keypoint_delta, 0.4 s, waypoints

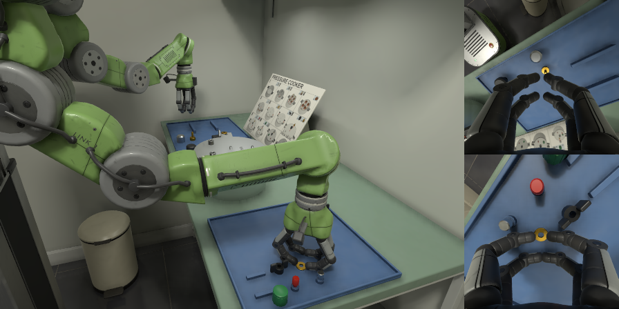R 150 461 465, 0 100 0, -90 0 43, 14, tips 18 -16 130, 18 15 131, -18 6 130, -18 -6 130. L -192 316 1179, 0 100 -1, 19 0 98, 5, tips 19 10 147, 18 -11 147, -18 -11 147, -18 11 146. Base. Camera 465, 0 41 91, 100 1 0

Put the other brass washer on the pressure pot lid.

R501475500487500506512500494t500504498i500493496m500495497r500505497 L500500500499500495501500504i500500500m500500500r500499500 B500500500
